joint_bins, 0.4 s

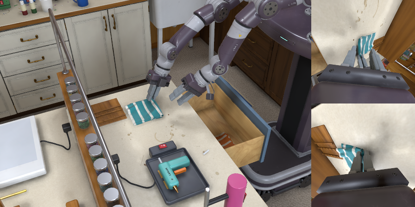R joints -12 88 9 24 0 31 -80, 711 -53 825, 45 9 -89, -89 -2 -45, 10. L joints -10 49 39 66 -14 -22 -70, 643 71 885, 71 -21 -68, 69 0 72, 41. Torso joints 766. Base. Camera 1083 1066 1780, -25 -72 -64, -93 37 -4

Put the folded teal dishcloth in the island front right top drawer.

128 119 138 134 128 119 128 21 128 128 128 128 129 128 128 112 128 128 128 128
